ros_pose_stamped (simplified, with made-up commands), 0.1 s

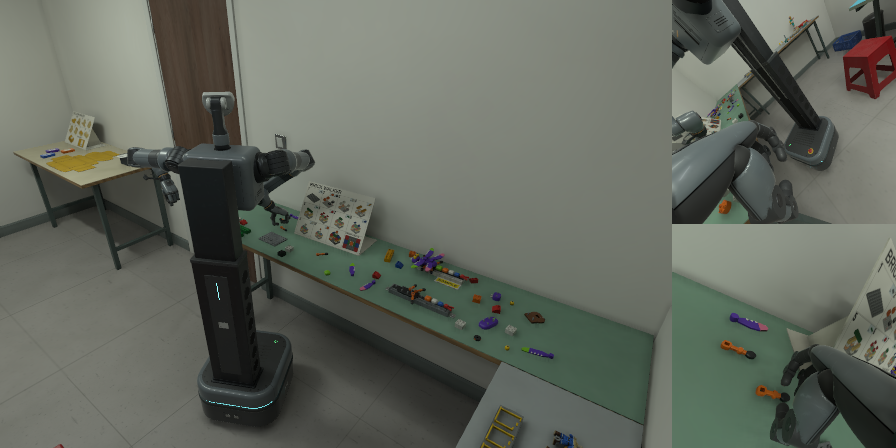R 468 -87 813, -1 0 -100, 50 -86 0, 11, tips 17 27 108, 26 66 109, 6 44 75, -13 40 66. L 397 521 923, -2 -2 -100, 59 81 -2, 13, tips 17 -26 108, 26 -67 109, 6 -44 74, -13 -40 67. Base. Camera -1497 -761 1889, 87 16 -46, 18 -98 0
right_pose: {position: {x: 0.4679, y: -0.0874, z: 0.8133}, orientation: {x: -0.965, y: -0.261, z: 0.005, w: 0.001}}
right_gripper: {position: 0.0115}
right_thumb: {thumb_x: 0.0174, thumb_y: 0.0270, thumb_z: 0.1077}
right_index: {index_x: 0.0257, index_y: 0.0662, index_z: 0.1087}
right_middle: {middle_x: 0.0056, middle_y: 0.0436, middle_z: 0.0752}
right_ring: {ring_x: -0.0131, ring_y: 0.0405, ring_z: 0.0664}
left_pose: {position: {x: 0.3973, y: 0.5211, z: 0.9233}, orientation: {x: -0.309, y: -0.951, z: 0.010, w: 0.005}}
left_gripper: {position: 0.0133}
left_thumb: {thumb_x: 0.0171, thumb_y: -0.0256, thumb_z: 0.1077}
left_index: {index_x: 0.0258, index_y: -0.0672, index_z: 0.1087}
left_middle: {middle_x: 0.0056, middle_y: -0.0436, middle_z: 0.0745}
left_ring: {ring_x: -0.0131, ring_y: -0.0402, ring_z: 0.0668}
base: {forward: 0.0000, left: 0.0000, turn_left: 0.000}

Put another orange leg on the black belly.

right_pose: {position: {x: 0.4671, y: -0.0873, z: 0.8052}, orientation: {x: -0.966, y: -0.259, z: 0.003, w: 0.002}}
right_gripper: {position: 0.0116}
right_thumb: {thumb_x: 0.0175, thumb_y: 0.0264, thumb_z: 0.1069}
right_index: {index_x: 0.0263, index_y: 0.0656, index_z: 0.1087}
right_middle: {middle_x: 0.0056, middle_y: 0.0436, middle_z: 0.0753}
right_ring: {ring_x: -0.0132, ring_y: 0.0405, ring_z: 0.0666}
left_pose: {position: {x: 0.3973, y: 0.5211, z: 0.9232}, orientation: {x: -0.309, y: -0.951, z: 0.011, w: 0.005}}
left_gripper: {position: 0.0138}
left_thumb: {thumb_x: 0.0172, thumb_y: -0.0250, thumb_z: 0.1082}
left_index: {index_x: 0.0254, index_y: -0.0671, index_z: 0.1085}
left_middle: {middle_x: 0.0056, middle_y: -0.0437, middle_z: 0.0739}
left_ring: {ring_x: -0.0131, ring_y: -0.0402, ring_z: 0.0669}
